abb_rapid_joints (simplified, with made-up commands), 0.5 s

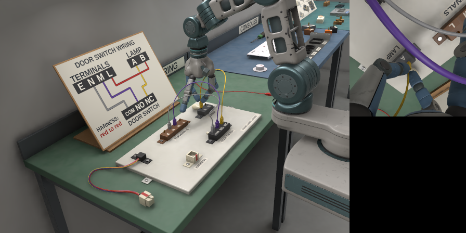R joints -7 3 10 114 0 56 -6, 560 42 78, 0 0 -100, 99 17 0, 1, tips 0 -8 157, 116 0 145, 0 11 156, -109 0 149. Torso joints 557. Base. Camera -187 862 601, 65 -60 -47, -70 -71 -8
MoveAbsJ [-6.7,2.7,9.8,114.5,0.3,55.9,-5.8], v10, fine, tool0;
g_MoveTo 0.8;
Set_thumb [0.0,-8.4,156.6];
Set_index [115.6,0.0,145.4];
Set_middle [0.0,11.4,156.4];
Set_ring [-108.9,0.0,149.4];
Set_torso [557.1];
Set_base [0.0,0.0,0.0];

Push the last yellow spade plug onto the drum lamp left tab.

MoveAbsJ [-6.8,2.7,10.6,115.2,0.3,54.4,-5.6], v20, fine, tool0;
g_MoveTo 0.3;
Set_thumb [0.0,-3.8,154.0];
Set_index [115.2,0.0,145.7];
Set_middle [0.0,2.8,152.2];
Set_ring [-108.6,0.0,149.6];
